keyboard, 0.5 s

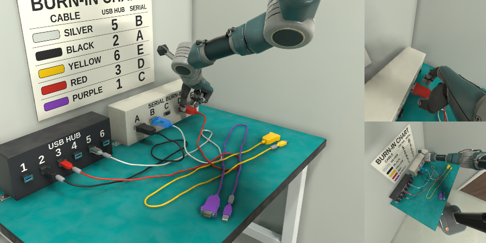R 19 420 1097, -25 95 21, 64 0 77, 41, tips 12 19 124, 23 74 125, 6 75 125, -10 41 59, -22 40 53. Base. Camera 486, 0 40 92, 100 0 0

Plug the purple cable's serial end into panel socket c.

> d17 r25 s65 q15 j1 x1 thumb 2 0 0 index 0 -2 0 middle 0 -2 1 ring 0 -1 3 little 1 -1 5 B 0 0 -0.1
